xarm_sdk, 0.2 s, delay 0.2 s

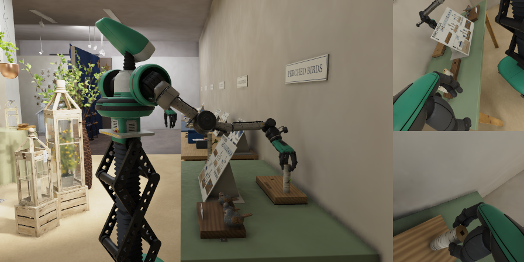R 498 -618 954, 0 -3 -100, -9 -100 3, 28, tips 15 25 124, 24 68 125, 6 69 125, -10 43 56, -22 42 51. L 452 336 1073, 0 0 -100, 1 100 0, 50, tips 15 -14 124, 24 -79 125, 6 -79 125, -10 -41 66, -22 -39 60. Base. Camera -663 -1407 1309, 61 78 -13, 79 -62 0
right.set_servo_cartesian([498.2, -617.7, 954.2, 178.4, 0.1, -5.0])
right.set_gripper_position(246)
right.move_thumb(14.6, 25.4, 124.0)
right.move_index(24.1, 67.8, 125.0)
right.move_middle(6.4, 68.6, 125.0)
right.move_ring(-9.9, 43.3, 55.5)
right.move_little(-21.7, 41.7, 50.6)
left.set_servo_cartesian([451.7, 335.7, 1073.3, -179.9, -0.1, 179.6])
left.set_gripper_position(444)
left.move_thumb(15.3, -14.1, 124.4)
left.move_index(23.8, -79.5, 125.4)
left.move_middle(5.8, -78.9, 125.4)
left.move_ring(-9.8, -40.6, 65.9)
left.move_little(-21.6, -39.2, 59.6)
base.move(0.0, 0.0, 0.0)

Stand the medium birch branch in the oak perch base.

right.set_servo_cartesian([498.5, -617.7, 970.7, 178.4, 0.2, -5.0])
right.set_gripper_position(401)
right.move_thumb(14.6, 17.5, 123.9)
right.move_index(24.0, 76.0, 125.0)
right.move_middle(6.4, 75.6, 125.0)
right.move_ring(-9.9, 41.7, 59.6)
right.move_little(-21.7, 40.6, 53.2)
left.set_servo_cartesian([451.7, 343.7, 1079.1, -180.0, -0.2, 179.7])
left.set_gripper_position(439)
left.move_thumb(15.2, -14.0, 124.4)
left.move_index(23.8, -79.3, 124.6)
left.move_middle(5.8, -78.2, 125.4)
left.move_ring(-9.8, -40.7, 65.8)
left.move_little(-21.4, -39.2, 59.5)
base.move(0.1, 0.1, 0.0)
